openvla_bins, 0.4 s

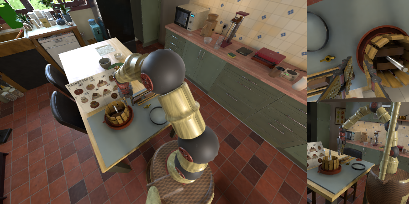R -190 10 847, -1 56 83, -94 28 -20, 28. Base. Camera 911, 0 -57 -82

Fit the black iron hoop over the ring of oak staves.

189 156 153 128 140 145 54 128 128 128
